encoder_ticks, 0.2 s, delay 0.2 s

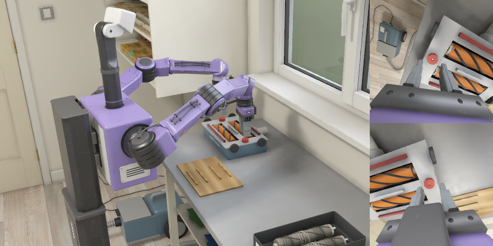R joints 113 -11 43 45 -9 -91 79, 608 22 112, 0 0 -100, -23 -97 0, 40. L joints 108 33 63 60 -38 -100 -119, 638 282 114, 0 0 -100, 14 -99 0, 40. Torso joints 671. Base. Camera -384 -1545 964, 38 84 -40, 90 -44 -6
3336,1922,2532,2556,1949,1016,2944,40,3272,2427,2770,2734,1617,906,695,40,671,0,0,2048

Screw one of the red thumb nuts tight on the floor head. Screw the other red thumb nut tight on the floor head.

3550,2117,2542,2928,1905,1097,2933,40,3453,2626,2729,3058,1639,842,934,40,671,0,0,2048
